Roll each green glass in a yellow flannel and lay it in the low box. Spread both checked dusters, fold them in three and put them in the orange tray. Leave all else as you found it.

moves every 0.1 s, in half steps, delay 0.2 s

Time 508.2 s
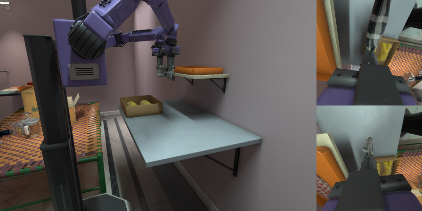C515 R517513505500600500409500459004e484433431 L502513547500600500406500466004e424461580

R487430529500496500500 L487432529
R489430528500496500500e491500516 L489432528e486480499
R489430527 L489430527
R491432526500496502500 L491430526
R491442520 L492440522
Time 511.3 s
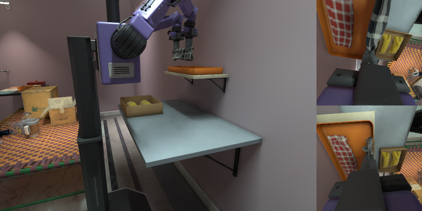C515 R547488528500600499411499455004e513433451 L532488570500600500406500466004e453452592

hold
hold
hold
R507510503 L507510503
R513520506500502500500 L513520506
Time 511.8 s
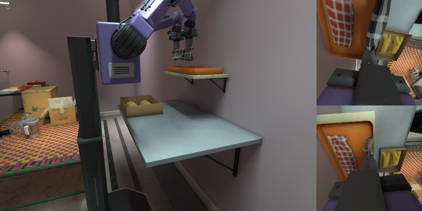C515 R547488528500600500411500455004e513433451 L532488570500600500406500466004e453452592

R518534509 L518534509
R522544510500504500500 L522544510
R518552509500504500500 L518550509
R511554506502504500500 L511552504
R502550502502504500500 L502550500
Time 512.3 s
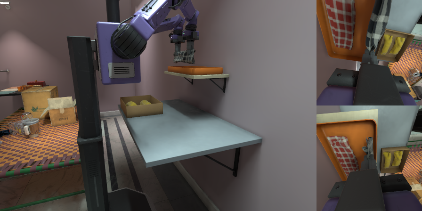C515 R550495529499600499410499457004e515436454 L535495572500600500406500466004e456455593

R493546497502504500500 L493546497
R489538494500504498500 L489538496
R484532493500504498500 L484532493e488520512
R482526493500504500500 L482526493
R482522493500504500500 L482522493
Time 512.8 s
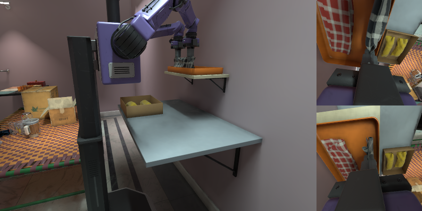C515 R550504529500600500409500459004e515436454 L535504572500600501406500466004e455459595

R489518496e505498493 L489518496
R498518498 L498518498
R509516502500502500500 L509518502
R517516505 L518518507
R524516508500502500500 L524516510
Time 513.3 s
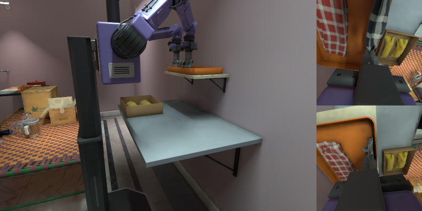C515 R548508529500600500408500461004e516436453 L533508571500600500406500466004e453461596

R527514511500502500500 L527514511
R527516511500504500500 L527514511
R527518511 L526516509
R526520509500504500500 L524520510
R524522508 L524522508
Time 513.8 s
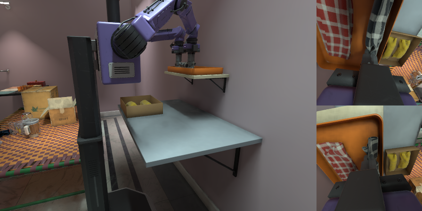C515 R553511531500600500407500463004e518441456 L538511573500600500406500466004e457462595

R522524508 L522524508
R518524507502502500500 L520524509
R515526505 L516526507e512520500
R513526506 L513526506
R511524504 L509522502
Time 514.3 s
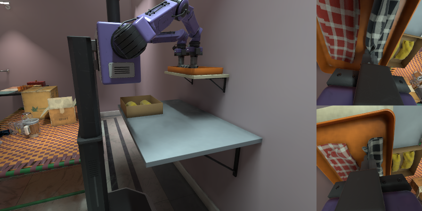C515 R557516532500600500407500464004e520445459 L542516575500600500406500466004e461464594

R509518502 L507518503
R504510501 L504512501
hold
hold
hold
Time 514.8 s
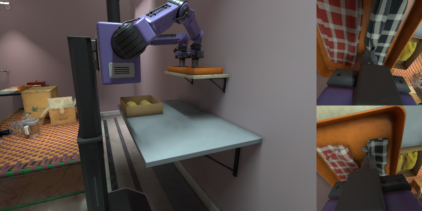C515 R559520533500600500406500465004e521448460 L544520575500600500406500466004e462466594

R500502498498502500510 L498502500500500500510
R498504498498502500520 L498502498500500500520
L496504499
R496504499500500500510 L495502497500500500530
R496502499
R495500497500500500504 L495500497500500500505
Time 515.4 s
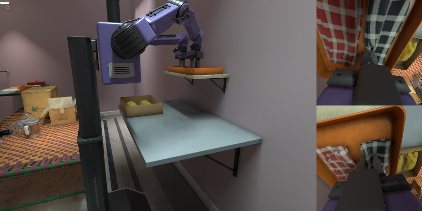C515 R559520533500600500406500465034e520448460 L544520575500600500406500466018e462467594

L498498498
R498494498500500500506 L498496498500500500506
R500486500 L500486500
R502472502 L502474500
R502458502 L502458502
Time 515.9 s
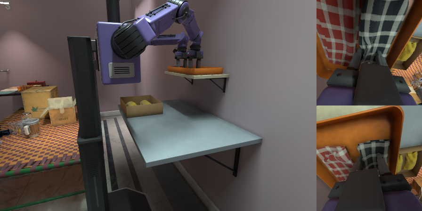C515 R558520532500600500406500465044e520447460 L543520575500600500406500466044e461466594

R502444502 L502444502
R500434500 L502434500
R500432500500500500503 L500432500500500500503
R500450498e499492494 L500448500
Le502496498
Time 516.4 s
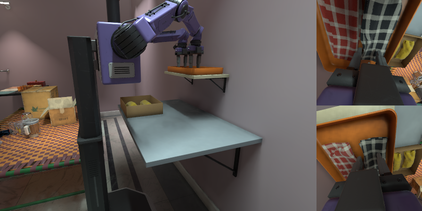C515 R558512533500600500406500465044e519446459 L543512575500600500406500466044e461463593

hold
hold
hold
R500498500
hold
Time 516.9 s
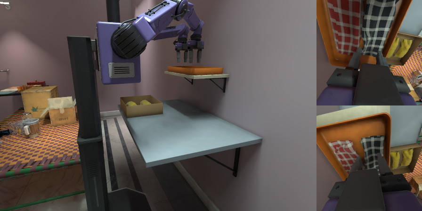C515 R558506533500600500406500465047e519445459 L543505575500600500406500466047e462461592

hold
L500500498
hold
hold
R500510490 L495510505
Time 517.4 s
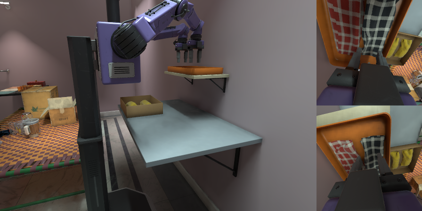C515 R558505533500600500406500465047e519445459 L543506575500600500406500466047e462461592

R500522480 L488522512
R500538467 L482538522
R501546461500502500500 L476546527
R501550463 L478550526
R504548469 L482548522
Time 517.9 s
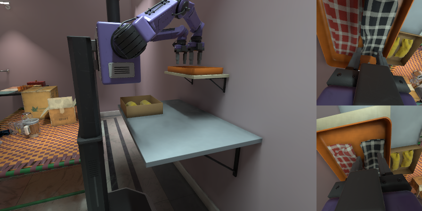C515 R558510529500600500406500465047e520442455 L541510578500600500406500466047e459463594

R502544477 L486544515
R503540483 L490538510
R501532492 L493532505
R501526496 L496526503
R500516498 L498518502500500500497
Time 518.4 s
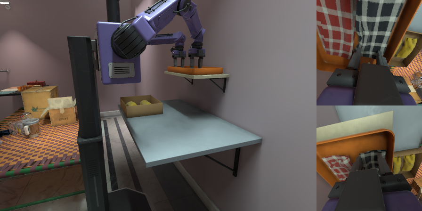C515 R559519524500600500406500466047e521441453 L538518581500600500406500466047e456466597

R500510500500500500497 L500510500500500500509
R500506500500500500496
hold
hold
hold
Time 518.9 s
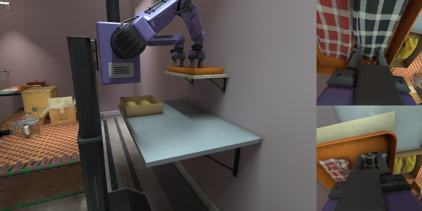C515 R559521524500600500406500466043e522442453 L538521581500600500406500466045e456467597

hold
R502504498500502500504 L501506504500500500503
R504504497500502500507 L501506506500500500504
R507504495 L500504510
R509504492500500500500 L500504512500500500503
R509504492 L501504514
R509504492 L500506512
hold
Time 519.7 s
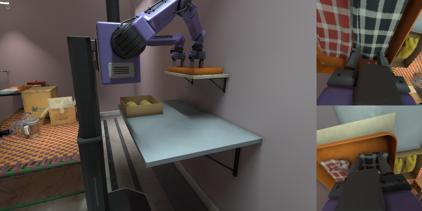C515 R560521523500600500406500467050e522442452 L538521582500600500406500466052e455467597

L501506506
hold
hold
hold
hold
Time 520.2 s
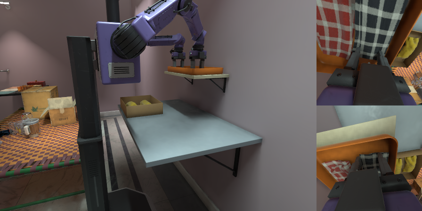C515 R560521522500600500406500467050e522441452 L538521583500600500406500466052e455468597

R502502500 L501502504
R502498500 L503498504
R502488500 L503490504
R502476500500500500509e501496494 L502478502500500500507
R500462500500500500500e499492492 L500462498
R498448498500500500507e496488491 L497448496500502500514
R495434497 L497434496
R496424499500500500504 L495424497500500500504e501474492
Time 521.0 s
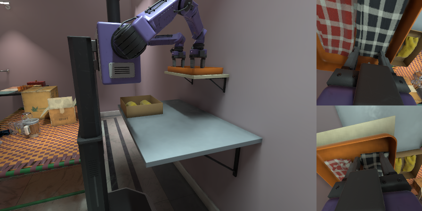C515 R561517522500600500406500467066e522440450 L538517584500600500406500466066e455466597

R496426499 L496426499e501476492
R498438498 L496436499
R500458498 L498458500
hold
hold
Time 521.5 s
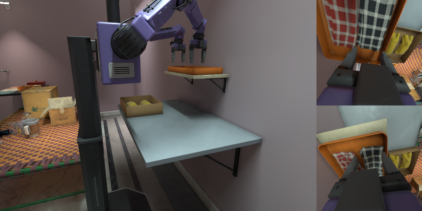C515 R560503522500600500406500467070e519437449 L537503583500600500406500466070e455461595

hold
hold
B497500500
B488500500
B476500500
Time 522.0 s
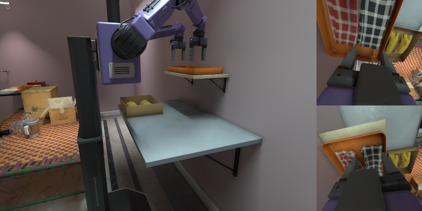C515 R560502522500600500406500467070e519436449 L537502583500600500406500466070e455460595

B463500500
B451500501
B442500501
R491496498 B435500501
L498498498 B431500501
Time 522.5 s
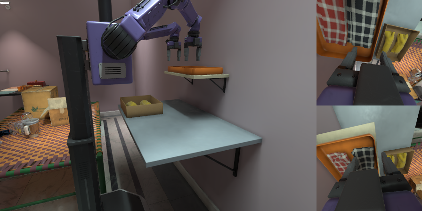C515 R549502517499600500406499467070e507437444 L526502579499600500406499466070e443460590

B430500501
B432500501
B436500500
B443500500
B453500500
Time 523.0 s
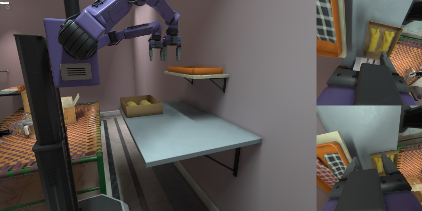C515 R513502504500600500406500466070e470437430 L490502565500600500406500466070e405460575

B464500500
B476500500
hold
hold
hold
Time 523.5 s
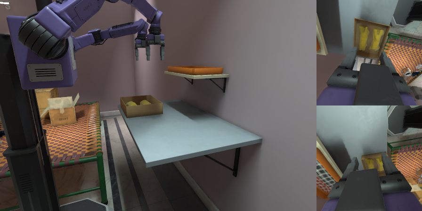C515 R494501496500600500406500466070e454436424 L471501558500600500406500466070e390460569

hold
hold
hold
hold
hold
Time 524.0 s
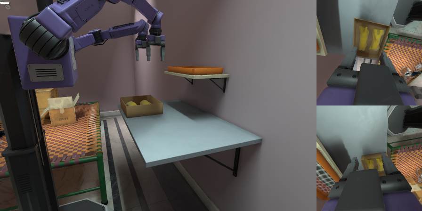C515 R496502497500600500406500466070e455437424 L473502558500600500406500466070e390460569

hold
hold
hold
hold
hold
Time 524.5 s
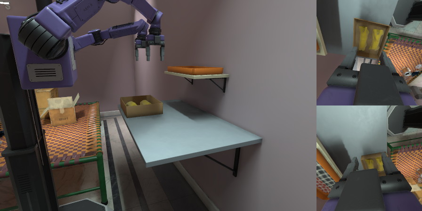C515 R496502497500600500406500466070e455437424 L473502558500600500406500466070e390460569

hold
hold
hold
hold
hold
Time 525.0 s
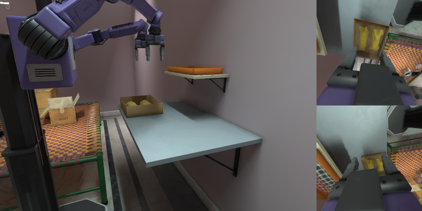C515 R495502497500600500406500466070e455437424 L472502558500600500406500466070e390460569

hold
hold
hold
hold
hold
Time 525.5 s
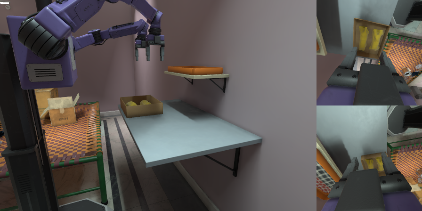C515 R495502497500600500406500466070e455437424 L472502558500600500406500466070e390460569

done
